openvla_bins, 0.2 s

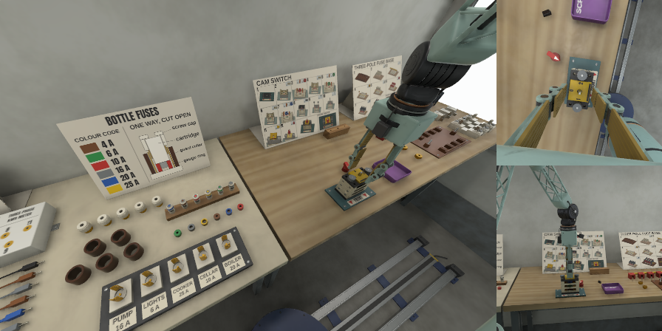R 405 15 638, 0 69 72, 44 65 -62, 62. Base. Camera 602, 0 -69 -72

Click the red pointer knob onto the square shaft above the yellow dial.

131 110 127 128 106 105 49 128 128 128
